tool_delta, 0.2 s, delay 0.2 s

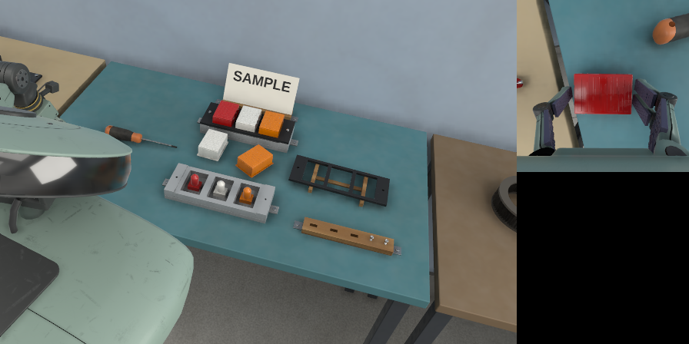R -459 867 966, 15 94 31, 89 0 -45, 97. Base. Camera 894, 7 70 71, 100 -10 0

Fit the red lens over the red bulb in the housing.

R500500500500500500478 B500500500
